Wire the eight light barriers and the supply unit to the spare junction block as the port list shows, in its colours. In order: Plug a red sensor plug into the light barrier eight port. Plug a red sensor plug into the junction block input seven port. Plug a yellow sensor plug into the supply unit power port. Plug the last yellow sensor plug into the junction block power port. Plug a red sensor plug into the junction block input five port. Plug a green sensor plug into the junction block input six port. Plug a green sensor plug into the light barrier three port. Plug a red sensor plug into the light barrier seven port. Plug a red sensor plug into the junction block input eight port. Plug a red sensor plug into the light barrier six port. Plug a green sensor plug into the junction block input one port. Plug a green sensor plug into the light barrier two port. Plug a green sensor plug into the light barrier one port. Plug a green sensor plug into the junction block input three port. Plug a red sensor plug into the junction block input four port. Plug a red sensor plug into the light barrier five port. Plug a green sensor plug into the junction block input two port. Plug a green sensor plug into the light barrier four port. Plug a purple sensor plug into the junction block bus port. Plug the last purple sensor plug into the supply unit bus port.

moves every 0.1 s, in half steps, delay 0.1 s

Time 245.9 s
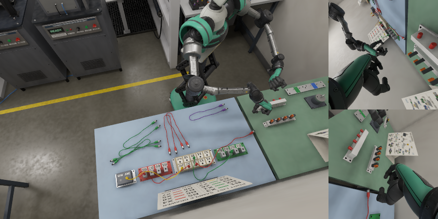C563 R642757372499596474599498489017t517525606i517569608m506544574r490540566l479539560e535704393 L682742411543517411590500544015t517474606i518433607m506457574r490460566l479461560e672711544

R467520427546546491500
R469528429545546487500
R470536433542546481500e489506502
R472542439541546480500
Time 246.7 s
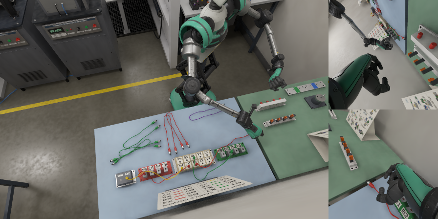C563 R633775350526593527572500431017t517524606i517569608m506544574r490540566l479539560e531710396 L682742411543517411590500544015t517474606i518433607m506457574r490460566l479461560e672711544

R496546490518526481500
R499530496511518488500
R500512500505510493500
hold
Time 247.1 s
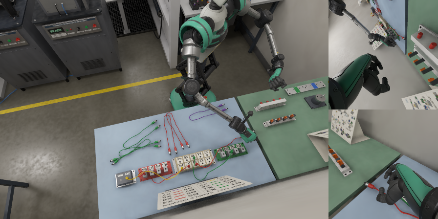C563 R633781349540586531561500421017t517524606i517569608m506544574r490540566l479539560e531715398 L682742411543517411590500544015t517474606i518433607m506457574r490460566l479461560e672711544

hold
R500500500
R500502500
R505506506
R512514513500504500500
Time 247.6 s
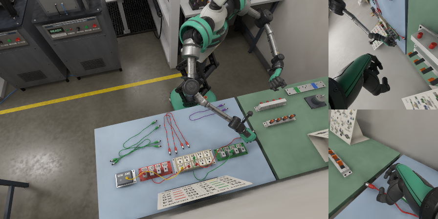C563 R633782349540586531561500421017t517524606i517569608m506544574r490540566l479539560e531715398 L682742411543517411590500544015t517474606i518433607m506457574r490460566l479461560e672711544

R524526524500508500500
R531536529500510500500
R531540529500508500500
R524540524500508500500
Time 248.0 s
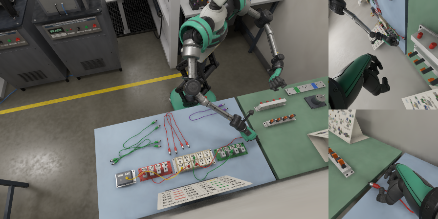C563 R638788354541586529557500418017t517524606i517569608m506544574r490540566l479539560e535718400 L682742411543517411590500544015t517474606i518433607m506457574r490460566l479461560e672711544

R513536515
R505532506
R500524500
R500516500
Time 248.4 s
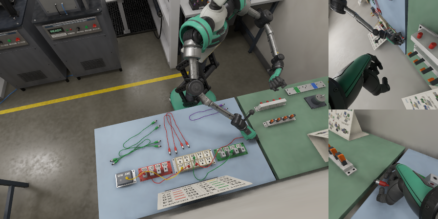C563 R641795357542586528555500416017t517524606i517569608m506544574r490540566l479539560e539721402 L682742411543517411590500544015t517474606i518433607m506457574r490460566l479461560e672711544

hold
R499506501
Rt500502500i500497500
Rt500504500i500495500
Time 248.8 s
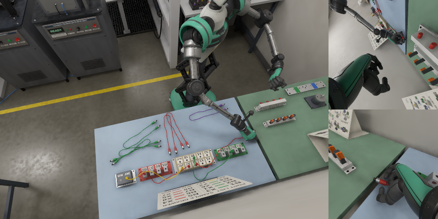C563 R641796357542586528555500416017t517525606i517569607m506544574r490540566l479539560e539722402 L682742411543517411590500544015t517474606i518433607m506457574r490460566l479461560e672711544

R500504500t500504501
Rt500504501i501496501
Ri500496501
Rt499502500i500495500
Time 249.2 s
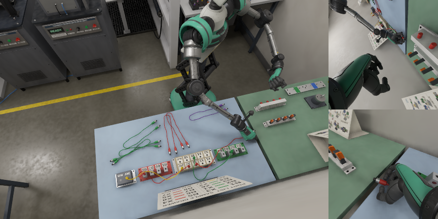C563 R641796356542586528555500416010t518529606i518564608m506544574r490540566l479539560e539722402 L682742411543517411590500544015t517474606i518433607m506457574r490460566l479461560e672711544

Rt499503500i500495500
Ri501495500
Rt500503500i501495500
Rt499500500i500499500
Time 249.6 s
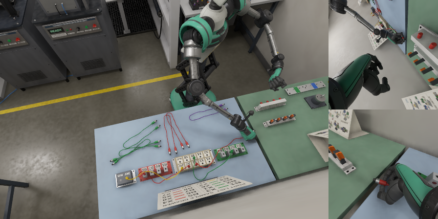C563 R641796356542586527555500416005t518531606i518559608m507544574r490540566l479539560e539722402 L682742411543517411590500544015t517474606i518433607m506457574r490460566l479461560e672711544

Rt500505498i501495497m500500499r500500499l500500499
Rt501511495i502490494m500500497r500500497l501500497
Rt501514494i502487493
Rm500500497r500500497l501501497
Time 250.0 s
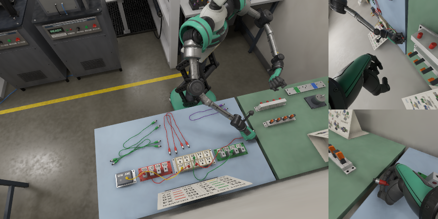C563 R641796356542586528555500416002t518533605i520557607m507544572r490540564l479539558e539722402 L682742411543517411590500544015t517474606i518433607m506457574r490460566l479461560e672711544

Rm500500497r500500497l501500497
Rt501513494m500500497
Rm500500497r500500497l500500498
hold
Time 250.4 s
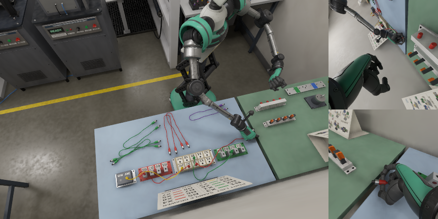C563 R641796357542586528555500416001t518534606i526556608m507544568r491540561l480539555e539722402 L682742411543517411590500544015t517474606i518433607m506457574r490460566l479461560e672711544

Rm500500497r499501497l500500498
hold
Rt501513493i495488493m500500497l500501498
R497500500
R497496500i496487493m500501498r500501499
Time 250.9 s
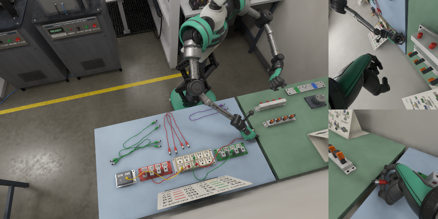C563 R641796357542586528555500416001t518534606i523557608m507544564r490541557l479540552e539722402 L682742411543517411590500544015t517474606i518433607m506457574r490460566l479461560e672711544

R499484499
R500472500t502509495i499489494m500501499r500501499l500501499
R500456500t502506497i499492496r500501499
R500450503i499492496e481476485
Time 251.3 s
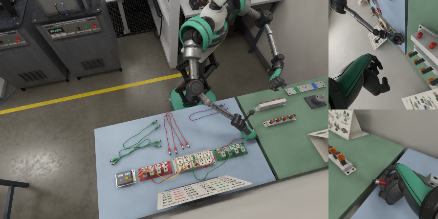C563 R641792357542586528555500416002t517534606i520558609m507545563r490542556l478541551e536720401 L682742411543517411590500544015t517474606i518433607m506457574r490460566l479461560e672711544

R500454500r500501499l500501500
R500468500
R500484500
R500494500
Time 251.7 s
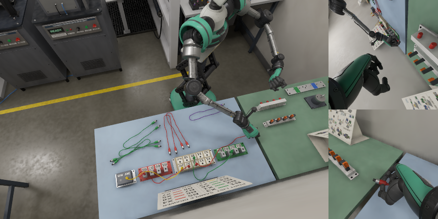C563 R641784357542586527555500416002t518534606i518558609m507545562r490543556l478542551e534717399 L682742411543517411590500544015t517474606i518433607m506457574r490460566l479461560e672711544

hold
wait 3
R501498501
hold
hold
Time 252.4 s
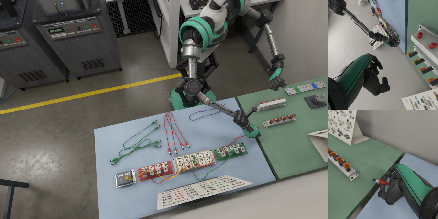C563 R641783357542586528555500416002t518534606i518558609m507545562r490543556l478542551e534717399 L682742411543517411590500544015t517474606i518433607m506457574r490460566l479461560e672711544

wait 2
R496490501497496503500
R489476502494492508500
R479452500489486515500
R470432500483480520500t500507497i502491495
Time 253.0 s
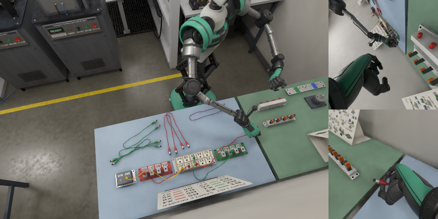C563 R639779357536590526559500419002t518534606i518558609m507545562r490543556l478542551e531714397 L682742411543517411590500544015t517474606i518433607m506457574r490460566l479461560e672711544

R462410499479472524500t500508496i502490494
R456398499476468527500t500510496i502489494
R453392496473466527500t501511495i502487493
R454392493470464527500t502513494i503486492
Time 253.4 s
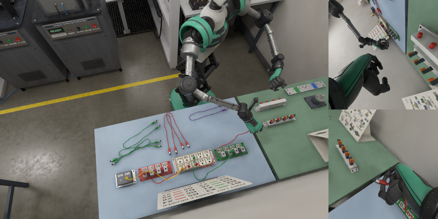C563 R629760355515598515574498433002t517534606i519557609m507545562r490543556l478542551e524703393 L682742411543517411590500544015t517474606i518433607m506457574r490460566l479461560e672711544

R451394490469464525500t502514493i502485491
R450394489468466524500
R448394487466466522500
R447394486465466521500
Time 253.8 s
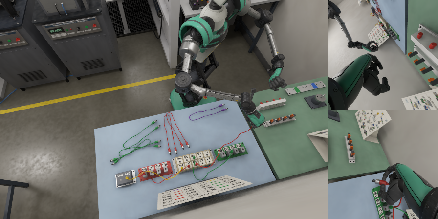C563 R618738352498600492589498454002t516534606i521557609m507545562r490543556l478542551e517694392 L682742411543517411590500544015t517474606i518433607m506457574r490460566l479461560e672711544

R444398483464466519500
R441402483462466515500
R437404481463466512500
R434410481463466509500
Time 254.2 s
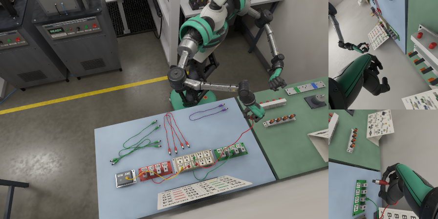C563 R606717347493593465597499477002t516534606i521557609m507545562r490543556l478542551e507685395 L682742411543517411590500543015t517474606i518433607m506457574r490460566l479461560e672711544

R437422484466470507500
R444436486471474504500t504514492
R458456489480482505500t503513493i500487492
R474474491489490502500t503509496i499491495
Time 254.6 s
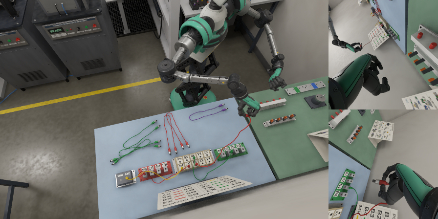C563 R595704343498583445600500496002t517534606i521557609m507545562r490543556l478542551e496679400 L682742411543517411590500543015t517474606i518433607m506457574r490460566l479461560e672711544

R488488495494496500500t502507497i499493496
R496496498497498500500
R500500500
hold
